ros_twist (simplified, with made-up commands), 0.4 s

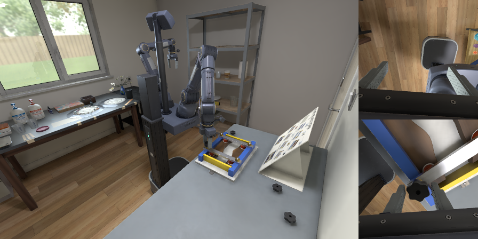R -94 -512 98, 0 0 -100, -35 -94 0, 48. L 310 319 415, 0 0 -100, 0 -100 0, 110. Base. Camera -689 -1040 653, 54 71 -44, 78 -63 -6

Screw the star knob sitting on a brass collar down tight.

right_twist: {linear: {x: 0.000, y: 0.000, z: 0.001}, angular: {x: 0.01, y: 0.00, z: 1.36}}
right_gripper: {position: 0.008}
left_twist: {linear: {x: 0.000, y: 0.000, z: 0.000}, angular: {x: 0.00, y: 0.00, z: 0.00}}
left_gripper: {position: 0.110}
cmd_vel: {linear: {x: 0.000, y: 0.000}, angular: {z: 0.000}}
